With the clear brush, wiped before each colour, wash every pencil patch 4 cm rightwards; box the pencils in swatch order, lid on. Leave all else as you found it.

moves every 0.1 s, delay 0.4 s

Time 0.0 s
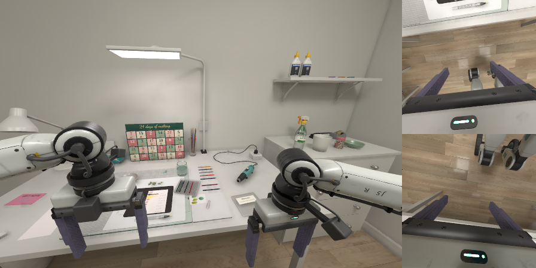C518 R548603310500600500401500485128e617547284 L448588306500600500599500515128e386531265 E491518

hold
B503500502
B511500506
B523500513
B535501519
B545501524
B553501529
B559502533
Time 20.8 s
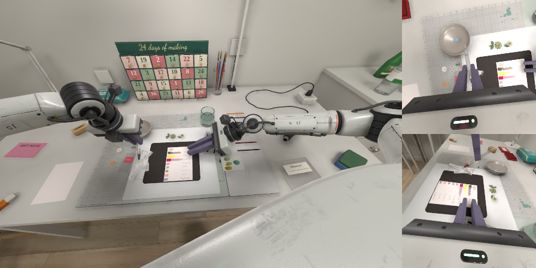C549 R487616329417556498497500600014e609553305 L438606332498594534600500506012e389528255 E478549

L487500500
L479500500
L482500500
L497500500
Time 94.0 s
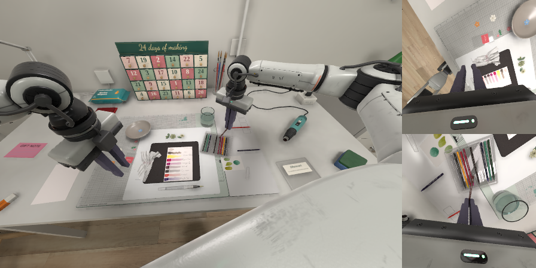C549 R531611358504600504421500562004e594539318 L441594297500600500523500597020e383529248 E478549

R486501485501486500500
R490501489501489500500
R495500494500494500500
hold
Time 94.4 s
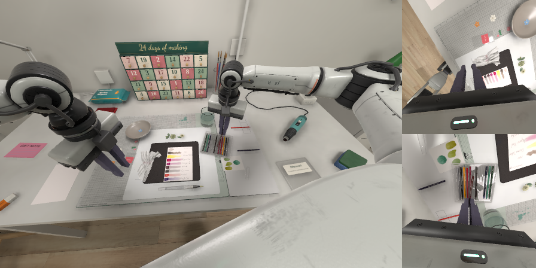C549 R523612349503600507406500535004e592539319 L441594297500600500523500597020e383529248 E478549

hold
hold
hold
hold
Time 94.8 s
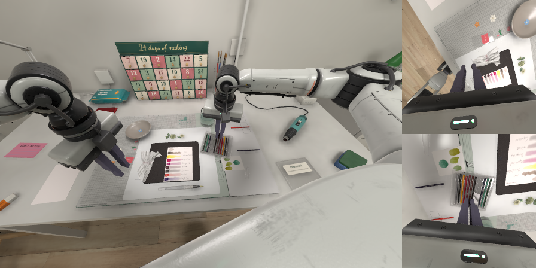C549 R519612345502600508402500522004e590540320 L441594297500600500523500597020e383529248 E478549

hold
R500505501
R499511502501500500500
R499513502
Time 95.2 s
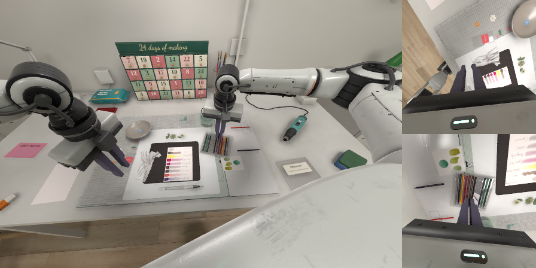C549 R519612345502600508402500522004e590540320 L441594297500600500523500597020e383529248 E478549

R500510501500500500510
R500506500500500500508
R500502500
hold
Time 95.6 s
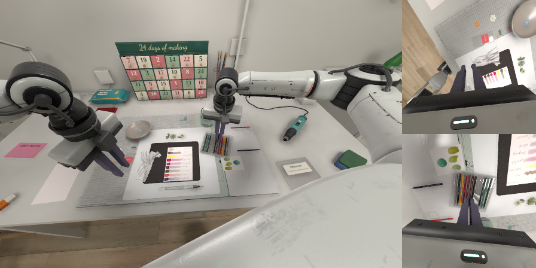C549 R519615346502600509402500522004e590541320 L441594297500600500523500597020e383529248 E478549

hold
hold
R500499500
R501493501500501500500
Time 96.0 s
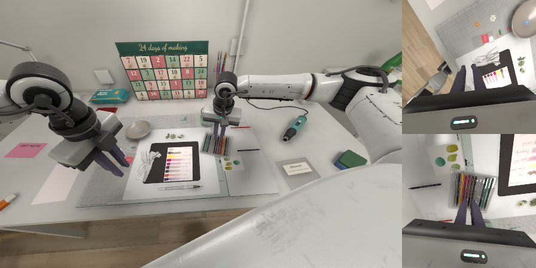C549 R519617346502600509402500522012e590542320 L441594297500600500523500597020e383529248 E478549

R502487502500503500500e502490500
R508487505500509500500e506491498
R515491508499515500503
R519496510498518500500
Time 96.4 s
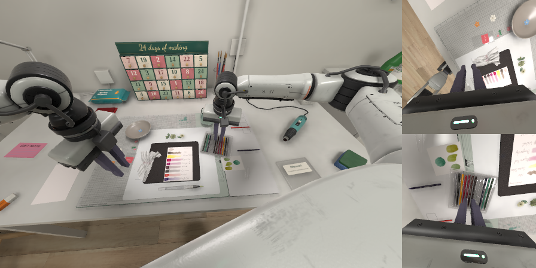C549 R519616346502600509403500522012e590542320 L441594297500600500523500597020e383529248 E478549

R520499510499519501504
R519501510499520501500
R519501510499520501500
R519501511499519500500
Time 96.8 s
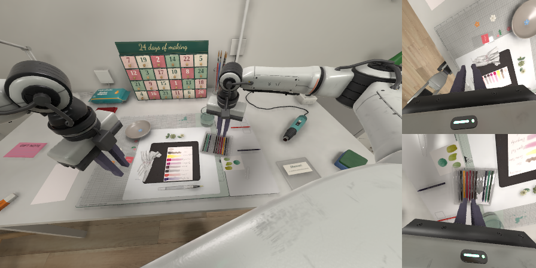C549 R524611349503600507407500538012e592539319 L441594297500600500523500597020e383529248 E478549

R519500511499519500503
R519500511499519501500
R519500510499520501500
R519501510500520501500
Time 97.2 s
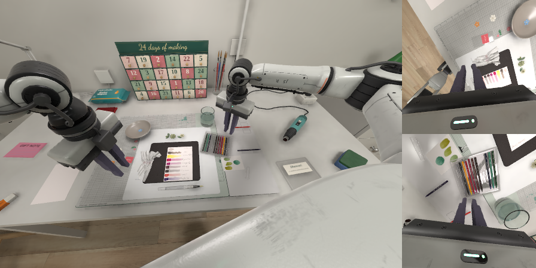C549 R532612353504600504423500563016e596539317 L441594297500600500523500597020e383529248 E478549

R518501511500519501500
R518501511500519501500
R519501511499519501504
R519500510499519501500
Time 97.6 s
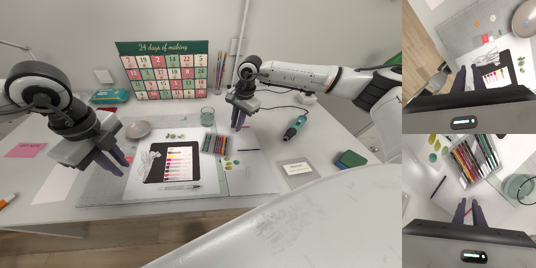C549 R540612357503600502445500583019e600539314 L441594297500600500523500597020e383529248 E478549

R518500510500519501505
R515501509501517501500
R512501507500513501500
R507500504500507500500
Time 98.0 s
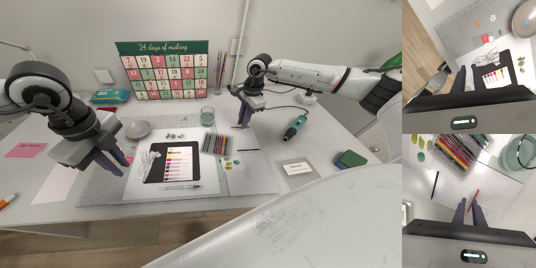C549 R549612362502600500471501596019e603539312 L441594297500600500523500597020e383529248 E478549

hold
hold
R502507501500501500500
R503514502500502500500
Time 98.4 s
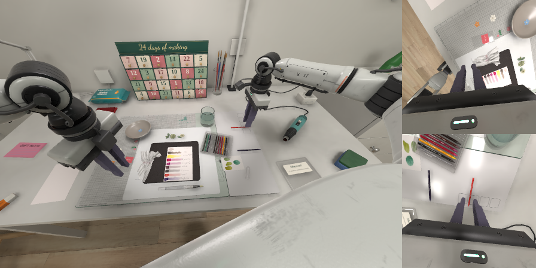C549 R555612366500600500493500600024e605540311 L441594297500600500523500597020e383529248 E478549

R503517502
R501515501500501500500e499500501
R500509500
R500502501
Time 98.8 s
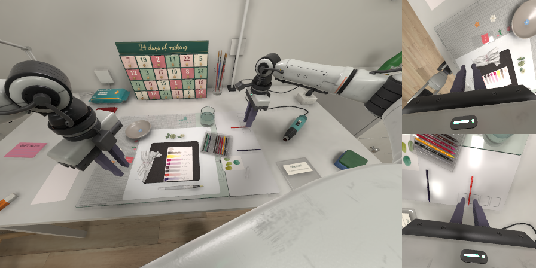C549 R555614366500600500495500600024e605540311 L441594297500600500523500597020e383529248 E478549

hold
R500500500500500500476
hold
hold
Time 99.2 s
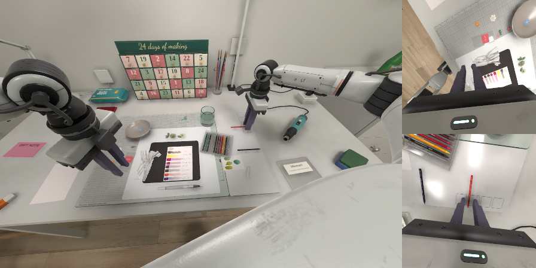C549 R556618366501600500497500600024e605540311 L441593297500600500523500597020e383529248 E478549

hold
hold
hold
hold
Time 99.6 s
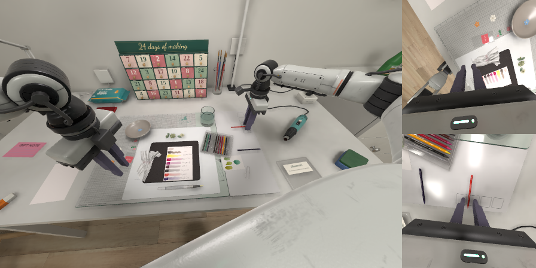C549 R556618366501600500497500600024e605540311 L441593297500600500523500597020e383529248 E478549

hold
R500497500
R500490500
R496484498500496500500
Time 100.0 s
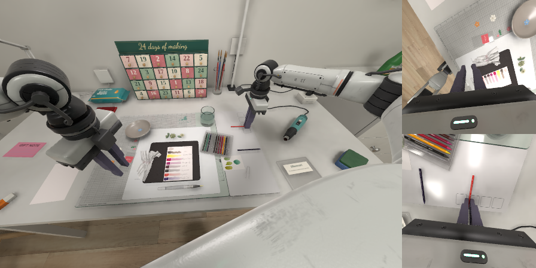C549 R556618366501600500497500600005e605540311 L441593297500600500523500597020e383529248 E478549

R489481495500490500500
R484484492500485499500
R481491491500483499500
R480498490500482499500
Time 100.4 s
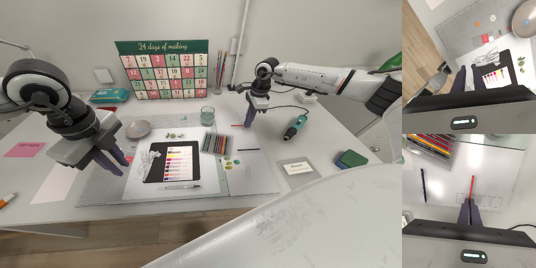C549 R556616366501600500496500600005e605539311 L441593297500600500523500597020e383529248 E478549

R480500490500482499500
R480500490500482499500
R480501490501482499500
R480501490501482499500
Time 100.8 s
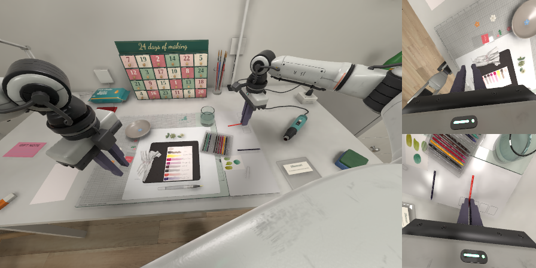C549 R549610363502600500474500596005e603538312 L441593297500600500523500597020e383529248 E478549

R480501490500482499500
R480500491500482499500
R480500491501481499500
R480500490501481500500
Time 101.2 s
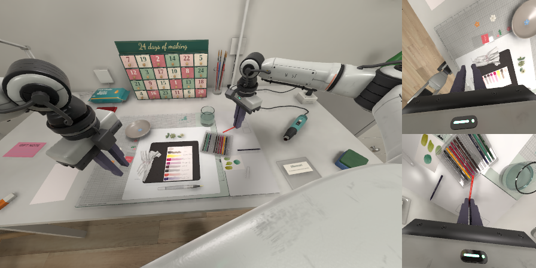C549 R540610359503600502448500586004e600538314 L441593297500600500523500597020e383529248 E478549

R480501490501482500500
R480501490501482499500
R480501490501482499500
R480500491501482500500
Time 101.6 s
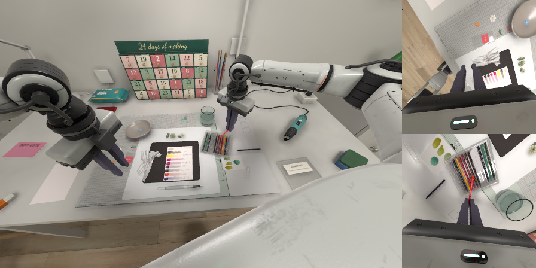C549 R531610354504600504426500568004e596538317 L441593297500600500523500597020e383529248 E478549

R479500491501482500500
R481500491501484500500
R485501493501487500500
R491501496500491500500
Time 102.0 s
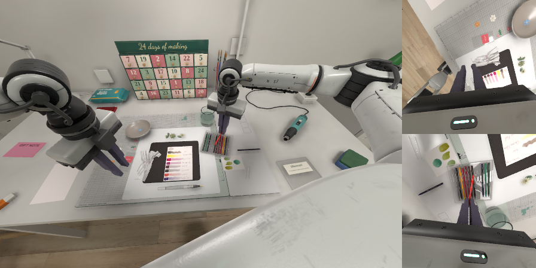C549 R522611350504600507411500545004e591539319 L441593297500600500523500597020e383529248 E478549

R496500498
hold
hold
hold
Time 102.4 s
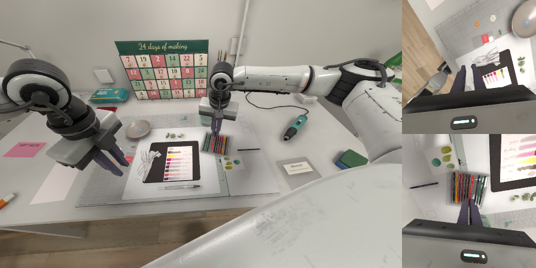C549 R515611347502600509403500524004e586539321 L441593297500600500523500597020e383529248 E478549

hold
hold
hold
R500506501
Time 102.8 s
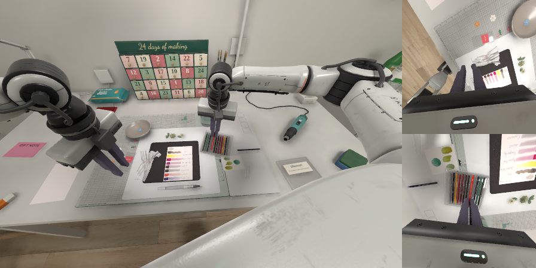C549 R514611346502600508403500522004e586539322 L441593297500600500523500597020e383529248 E478549

R501511502e500499500
R501512501500499500500e499502500
R500509501501499500510e499503500
R500506500500500500508
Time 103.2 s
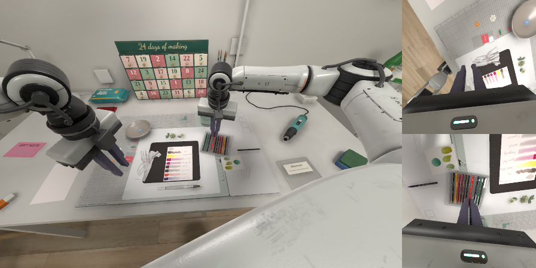C549 R514611347502600509403500522004e586539322 L441593297500600500523500597020e383529248 E478549

R500502500
hold
R501500500
R501493499
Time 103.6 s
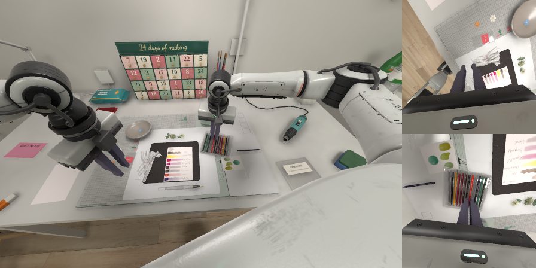C549 R515617347502600509402500522004e585541322 L441594297500600500523500597020e383529248 E478549

R503487499500503500500
R510487497500509500500
R517491494499515500500
R521496492499518500503
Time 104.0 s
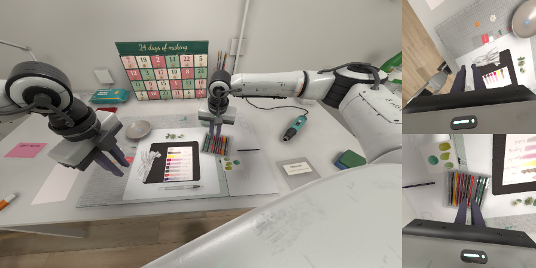C549 R515616347502600508402500522012e586541322 L441594297500600500523500597020e383529248 E478549

R523499492499519501504
R523501492498520501500
R523501492498520501505
R522500492499520500500
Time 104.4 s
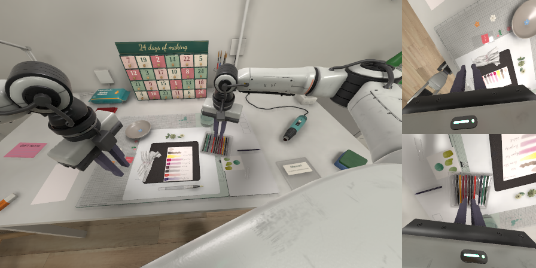C549 R520611345503600507407500537012e589539320 L441594297500600500523500597020e383529248 E478549

R522500492499519500500
R523501492499519501500
R523501492499520501503
R522501492499520501500
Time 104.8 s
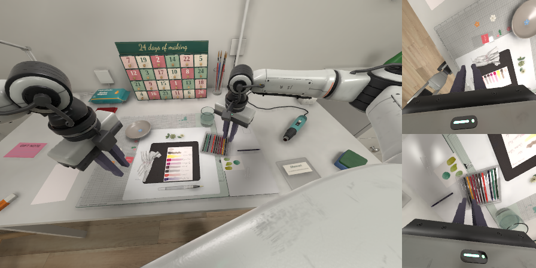C549 R530612342503600505422500563017e598539316 L441594297500600500523500597020e383529248 E478549

R522501492499519501500
R522500492499519501500
R522500492499519501503
R522501492499519501500
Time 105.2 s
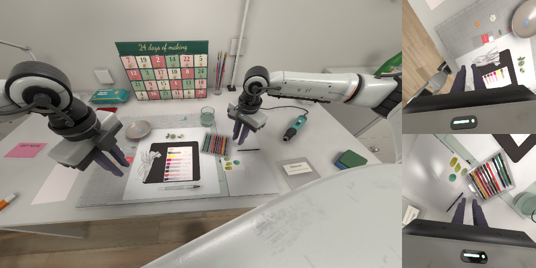C549 R540612338503600503444499583020e606539310 L441594297500600500523500597020e383529248 E478549

R522501492499519501500
R518500494500517501500
R514500496500513501500
R508500497
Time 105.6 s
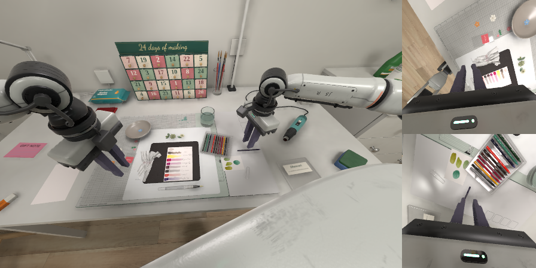C549 R550612335502600501471500596023e615539302 L441594297501600500523500597020e383529248 E478549

R503500499500502500500
hold
hold
R500508500
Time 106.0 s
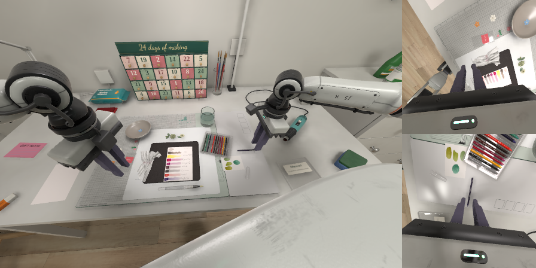C549 R557612332500600500493500600023e621538294 L441594297500600500523500597020e383529248 E478549

R500515501
R501517501
R500514501500500500500
R500508500
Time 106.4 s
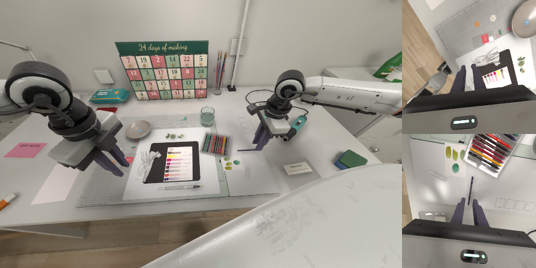C549 R557612332500600500494500600023e621538294 L441594297500600500523500597020e383529248 E478549

hold
hold
R500500499500500500477
hold
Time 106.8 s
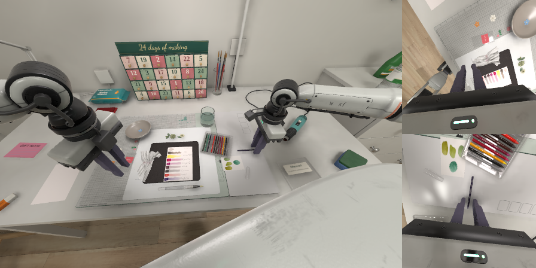C549 R557619333500600500494500600023e621539294 L441594297500600500523500597020e383529248 E478549

R500500500
hold
hold
hold
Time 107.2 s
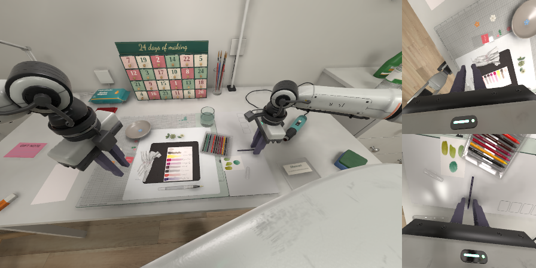C549 R557619332500600500494500600023e621539294 L441594297500600500523500597020e383529248 E478549

R500499500
R500494500
R498487501500499500500
R492482502500494499500
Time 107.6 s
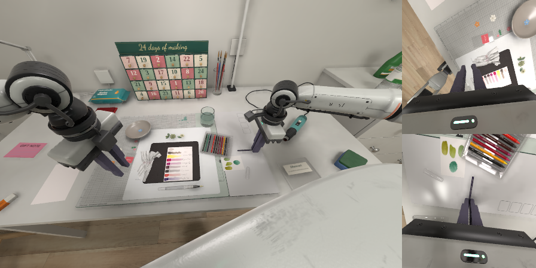C549 R557619332500600500494500600004e621539294 L441594297500600500523500597020e383529248 E478549

R486481504500488499500
R481487506500484499500e488497517
R479495507500483499500e483498520
R479499507500482499500e481501520
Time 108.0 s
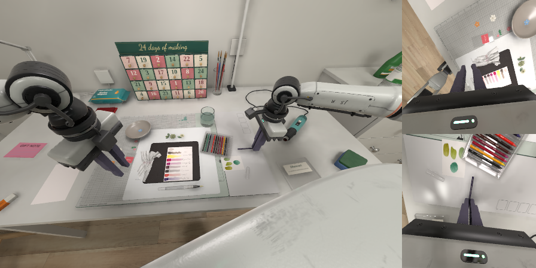C549 R556615333500600500492500600004e621539294 L441594297500600500523500597020e383529248 E478549

R478501507501482499500e481501519
R478501507501482499500
R478500507501482499500
R478500508501482500500
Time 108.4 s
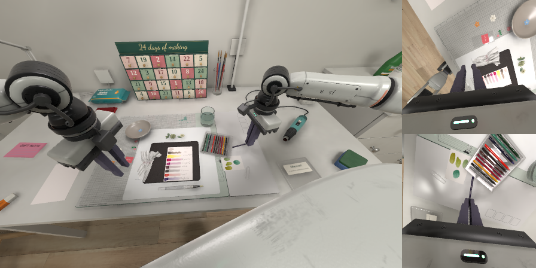C549 R548611335502600500469500595004e615538301 L441594297500600500523500597020e383529248 E478549

R478500508501482500500
R478500507501482499500
R478500507501482499500
R479500507501482499500
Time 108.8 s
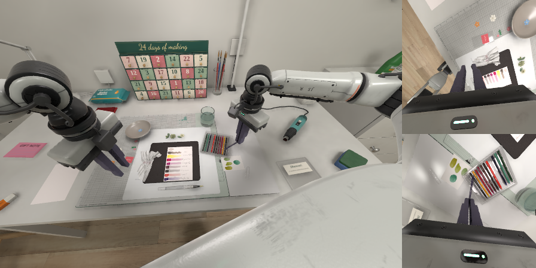C549 R539611338504600502444500583004e607538309 L441594297500600500523500597020e383529248 E478549

R478501507502482500500
R478501508502482500500
R478500507501482500500
R478500507501482500500
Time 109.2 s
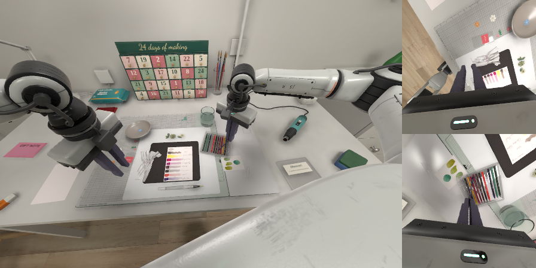C549 R529611341504600504423500564004e599539315 L441594297500600500523500597020e383529248 E478549

R478500507501483500500
R482500506501486500500
R486500505501489500500
R493500503501494500500
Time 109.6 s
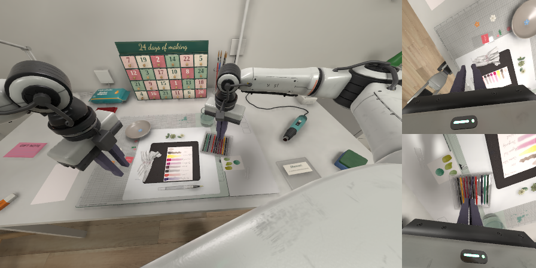C549 R519611345503600507409500541004e591539319 L441594297500600500523500597020e383529248 E478549

hold
hold
hold
hold
